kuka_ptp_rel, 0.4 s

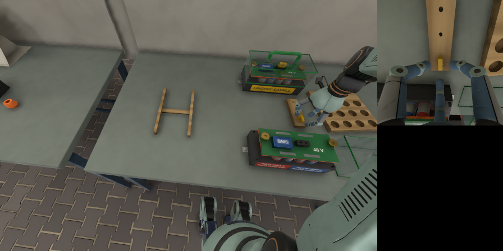R joints 26 22 95 6 54 88, 443 -219 903, -1 0 -100, -46 -89 0, 43, tips 0 -30 146, 25 15 147, -26 15 147. Torso joints 184. Base. Camera 45 218 1417, 50 6 -86, 12 -99 0

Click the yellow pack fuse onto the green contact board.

PTP_REL {A1 -0.15, A2 1.16, A3 0.71, A4 0.11, A5 -1.87, A6 -0.07}
GRIP(28.3)
SET_thumb({thumb_x 0.0, thumb_y 5.6, thumb_z 0.0})
SET_index({index_x -6.5, index_y -3.5, index_z 0.0})
SET_middle({middle_x 5.0, middle_y -4.0, middle_z 0.0})
